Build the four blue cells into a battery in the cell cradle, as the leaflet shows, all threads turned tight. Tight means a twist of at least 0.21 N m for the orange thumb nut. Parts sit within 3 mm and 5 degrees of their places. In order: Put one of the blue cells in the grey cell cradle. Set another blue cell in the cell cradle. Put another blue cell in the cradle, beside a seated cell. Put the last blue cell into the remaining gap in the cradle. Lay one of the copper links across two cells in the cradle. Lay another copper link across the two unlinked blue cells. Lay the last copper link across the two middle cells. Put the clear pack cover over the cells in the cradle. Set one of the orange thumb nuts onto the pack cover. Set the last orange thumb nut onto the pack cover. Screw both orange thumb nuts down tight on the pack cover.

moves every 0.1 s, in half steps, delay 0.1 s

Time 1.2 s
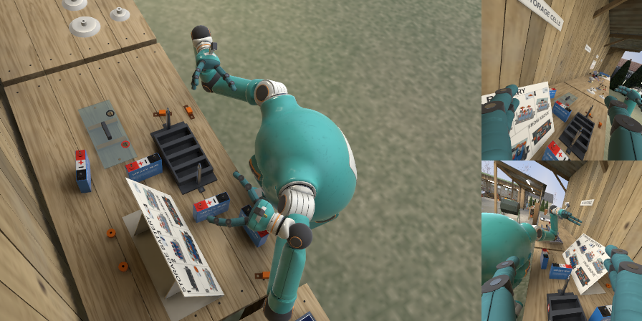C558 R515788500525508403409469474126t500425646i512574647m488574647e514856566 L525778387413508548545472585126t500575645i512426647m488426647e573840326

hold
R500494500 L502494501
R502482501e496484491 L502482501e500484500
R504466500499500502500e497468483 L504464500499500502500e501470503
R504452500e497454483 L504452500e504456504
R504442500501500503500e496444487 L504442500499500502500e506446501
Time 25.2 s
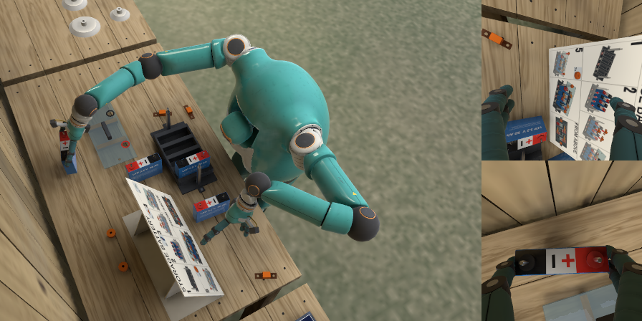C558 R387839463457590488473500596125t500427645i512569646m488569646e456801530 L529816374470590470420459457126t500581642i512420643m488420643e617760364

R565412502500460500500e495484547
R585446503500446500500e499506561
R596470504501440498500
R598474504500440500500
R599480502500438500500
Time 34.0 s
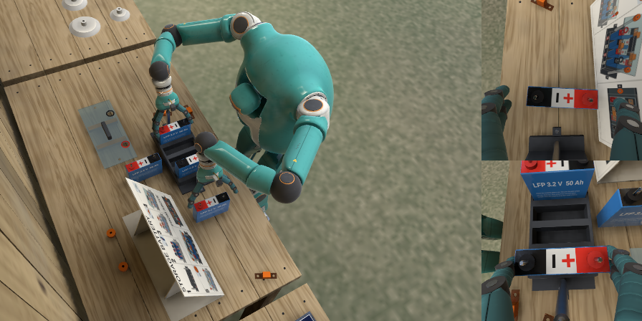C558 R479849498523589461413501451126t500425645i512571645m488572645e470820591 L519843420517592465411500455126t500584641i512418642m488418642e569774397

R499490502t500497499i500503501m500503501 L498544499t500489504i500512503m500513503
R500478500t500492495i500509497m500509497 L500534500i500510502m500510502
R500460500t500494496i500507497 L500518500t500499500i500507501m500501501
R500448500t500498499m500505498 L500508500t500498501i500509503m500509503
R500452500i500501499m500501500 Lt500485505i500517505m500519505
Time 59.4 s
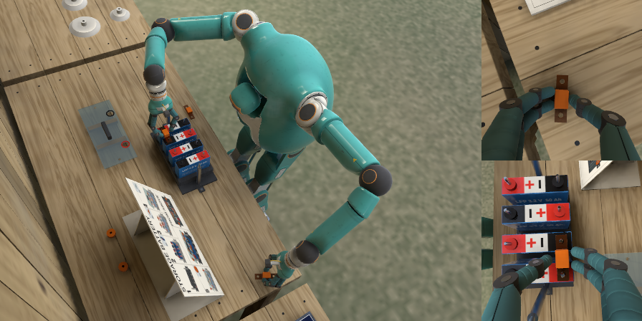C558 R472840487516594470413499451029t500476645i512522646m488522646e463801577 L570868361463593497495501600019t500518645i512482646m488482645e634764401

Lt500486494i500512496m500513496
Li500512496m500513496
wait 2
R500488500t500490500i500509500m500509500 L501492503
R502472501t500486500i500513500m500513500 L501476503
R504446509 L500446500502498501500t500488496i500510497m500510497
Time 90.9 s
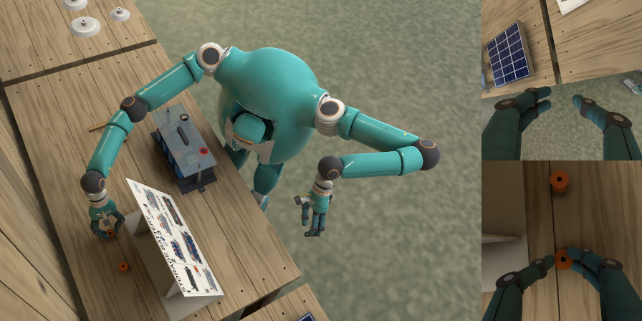C558 R432867394516594469411500453019t500482644i512515645m488520646e446806483 L595817385491591459478539590031t500525645i512476646m488476646e673760423

R495456523500498500500
R492442543500494500500
R489436572500492500500
R489434593500490500500
R493434604502486499500
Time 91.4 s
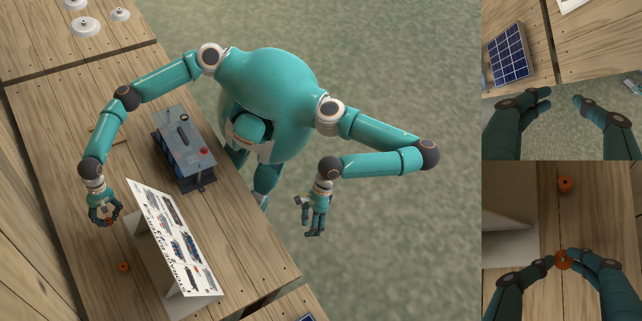C558 R431855403517594470413500451018t500482644i512515646m488520646e438801494 L595817384491591459478539590031t500525645i512476646m488476646e674760423

R508434605501482497500
R530434600501478497500
R553436589500476500500
R575442575500472500500
R595448565501470497500
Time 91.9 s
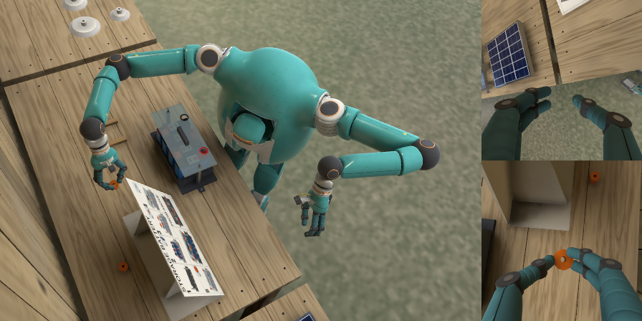C558 R436838430521594473423499437018t500482644i512515646m488520646e429792520 L595817385491591459478539590031t500525645i512476646m488476646e674760423

R604452557501470497500
R607456551502468499500
R612462542502468499500
R618468533501468497500
R624476519501466497500
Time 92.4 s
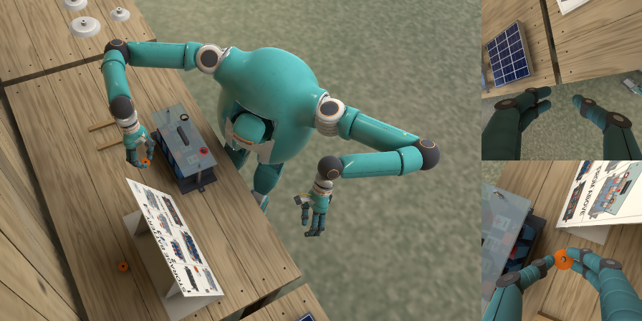C558 R462825445527594480443499418018t500482644i512515646m488520646e429786528 L595817385491591459478539590031t500525645i512476646m488476646e674760423

R625484507501466497500
R624490501502468499500
R617494497502470499500
R599504498500474500500
R576514497499482498500
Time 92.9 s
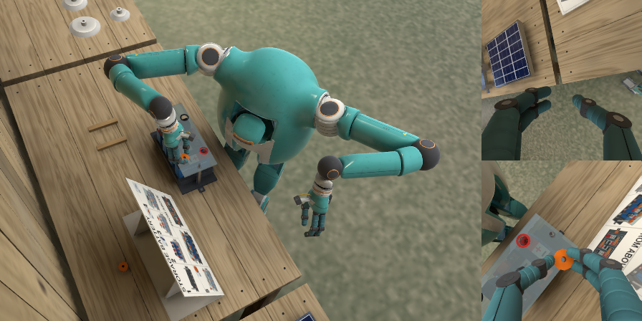C558 R495821448532594490469500405018t500482644i512515646m488520646e431789509 L595817384491591459478539590031t500525645i512476646m488476646e673760423

R543522499499490498500
R516524500i500494497m500484494
R503516501
R500506500
hold
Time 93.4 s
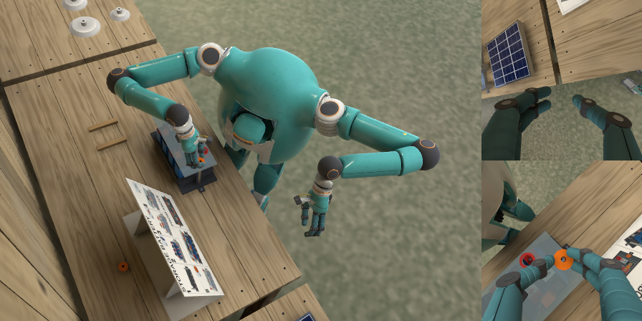C558 R506826448533594492478500402018t500482644i512515645m488520646e434793501 L595816385491591459478539590031t500525645i512476646m488476646e673760423

hold
hold
R500500500500498500500
hold
hold
R498498501498500496500
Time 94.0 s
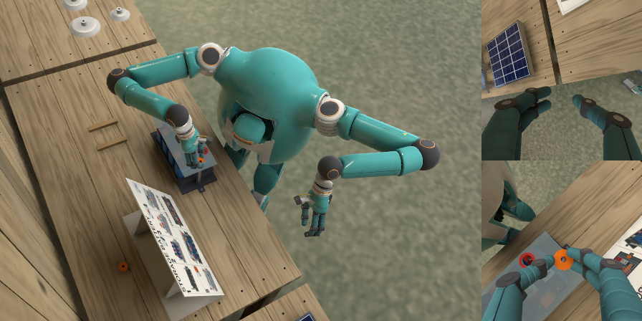C558 R506826448533594493479500402018t500482644i512515645m488520646e434793501 L595817385491591459478539590031t500525645i512476646m488476646e674760423

R497496504493500492500
R495498507484500488500
R494502510480500484500e482510567
R494504510482500485500
R497502506489498488500
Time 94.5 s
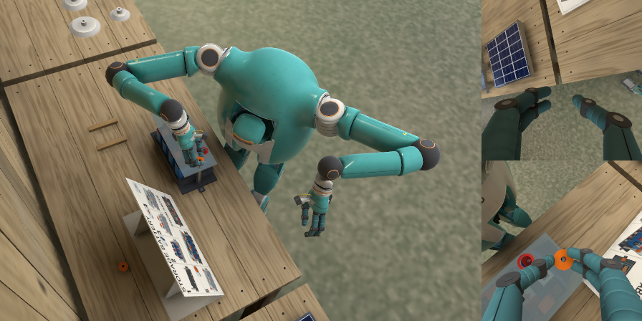C558 R505826450542589482478491403018t500482644i512515645m488520646e431795510 L595817385491591459478539590031t500525645i512476646m488476646e674760423

R499502503494498494500
hold
hold
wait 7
R500502500
hold
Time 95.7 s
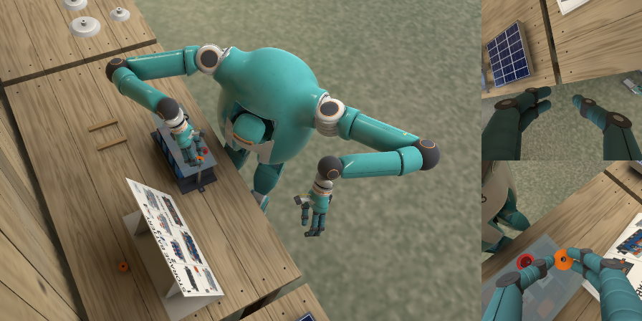C558 R505826450546586479479488403018t500482644i512515645m488520646e430796516 L595817385491591459478539590031t500525645i512476646m488476646e674760423

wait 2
R500502500t500512496i500494498m500483493
R500506500497500499500
R503510501496500497500
R501512502
R500512500498500501500
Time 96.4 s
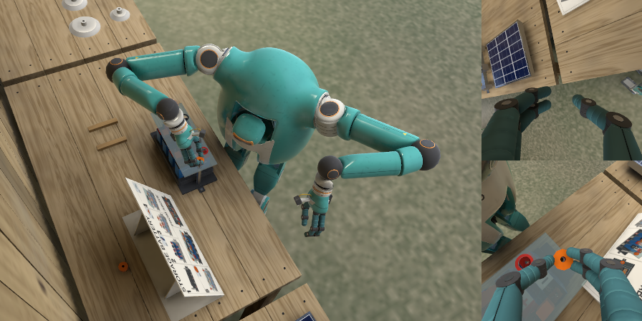C558 R505828450547586478479487403019t500481644i512515645m488519646e430797517 L595817385491591459478539590031t500525645i512476646m488476646e674760423

R499512498
R500512500
R500512500
R500510500
R500510500
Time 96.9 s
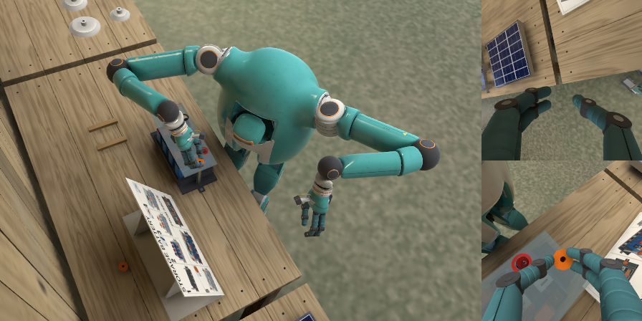C558 R505831450546586478479486403019t500481644i512515645m488519645e430799518 L595817385491591459478539590031t500525645i512476646m488476646e674760423

R500512500
Rt500514495i500496499m500484494
hold
R500500500
hold
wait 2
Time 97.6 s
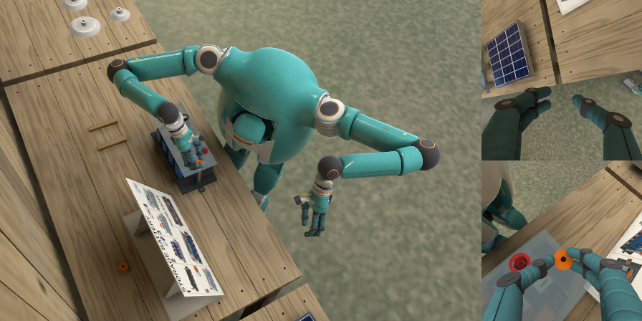C558 R505833450547586478479486403019t500481644i512515645m488520646e430800518 L595817385491591459478539590031t500525645i512476646m488476646e674760423

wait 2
Rt500507498i500497499m500491497
R500498500t500501500i500499500m500499500
Rt500499500i500501500m500501500
R500496500t500497500i500503500m500502500
R500486500t500496500i500505500m500503500
R498474501500502500500t500493500i500510500m500507500
R487458501499506498500t500490501i500512501m500510500
R470448500499510498500i500510501m500507500
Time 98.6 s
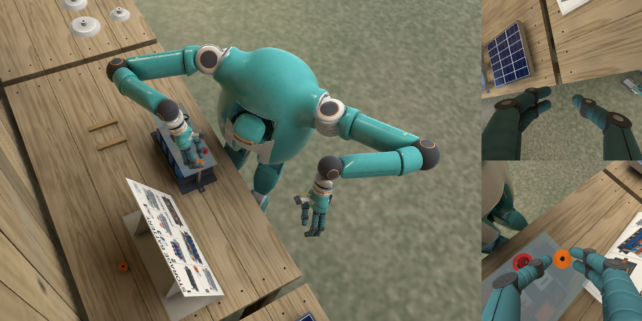C558 R505829450546586477478486403031t500475645i512522646m488525646e430798518 L595816384491591459478539590031t500525645i512476646m488476646e674760423

R436464501496518497500
R405490502495528496500i500504500
R384506504493536492500t500499500i500502500
R377510501492536490500
R378516489492534493500
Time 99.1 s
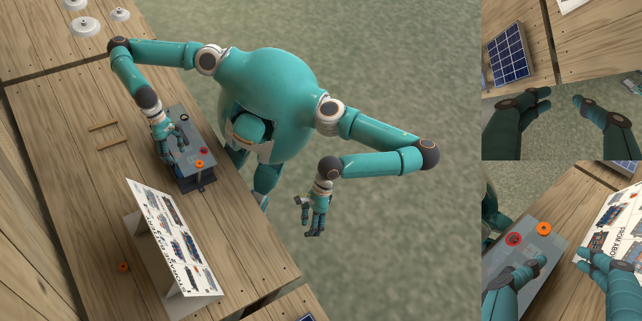C558 R482823450543582463455484412045t500469646i512530647m488531646e429790537 L595817385491591459478539590031t500525645i512476646m488476646e674760423

R382522476492530493500e509486550
R387530464492526493500
R391536455493522495500
R394540448491520496500
R396540443491518496500
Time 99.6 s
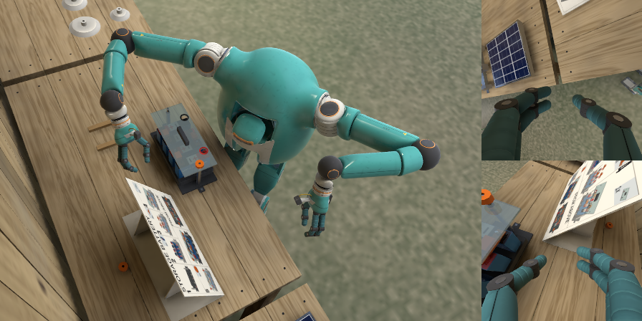C558 R452831441538576447434482427045t500468646i512530647m488531646e430790547 L595817385491591459478539590031t500525645i512476646m488476646e674760423

R396542443491518496500
R398542442491518496500
R405542438490516494500
R417542431490516494500
R445540425491514496500
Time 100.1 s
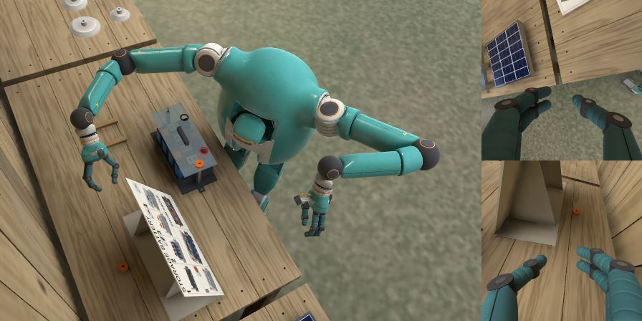C558 R425842425533569436423481440045t500468646i512530647m488531646e431804535 L595816385491591459478539590031t500525645i512476646m488476646e674760423

R477534421494512497500
R508528418495508498500
R528522418496506500500
R540520423497504499500
R544518426497504499500
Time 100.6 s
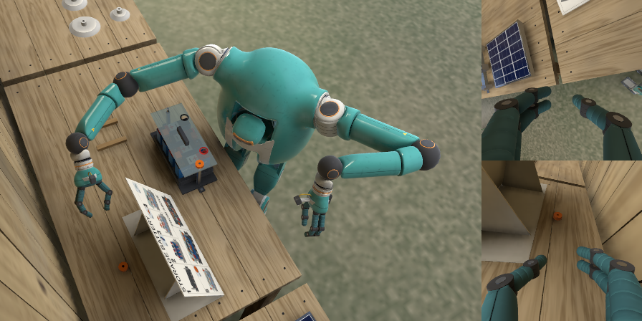C558 R423850404530565430418480447045t500468646i512531647m488531646e434813516 L595816385491591459478539590031t500525645i512476646m488476646e673760423

R547518427
R546518427497502499500
R546518427497502499500
R545518428497502499500
R544518430497502499500
